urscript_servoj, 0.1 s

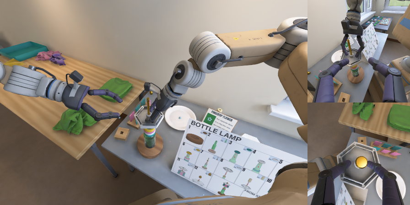R joints 105 38 -99 122 -58 -5 -153, 402 -120 290, 27 41 -87, 84 -55 0, 38, tips 0 -27 146, 0 27 147. L joints 74 18 -47 77 -83 23 132, 396 -5 382, -25 -85 -47, -96 29 -1, 48, tips 0 32 146, 0 -32 146. Torso joints 505. Base. Head -20 45. Camera 98 -28 677, 66 -24 -71, -34 -94 0
servoj([1.8309, 0.6701, -1.7198, 2.1220, -1.0106, -0.0805, -2.6676]) # right
rq_move(179) # right
set_thumb([0.000, -0.027, 0.146]) # right
set_index([0.000, 0.027, 0.147]) # right
servoj([1.2912, 0.3174, -0.8156, 1.3367, -1.4412, 0.4099, 2.3031]) # left
rq_move(158) # left
set_thumb([0.000, 0.032, 0.146]) # left
set_index([0.000, -0.032, 0.146]) # left
set_torso([0.505])
set_base([0.000, 0.000, 0.0000])
set_head([-0.3477, 0.7843])

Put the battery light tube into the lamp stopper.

rq_move(178) # right
set_head([-0.3451, 0.7837])
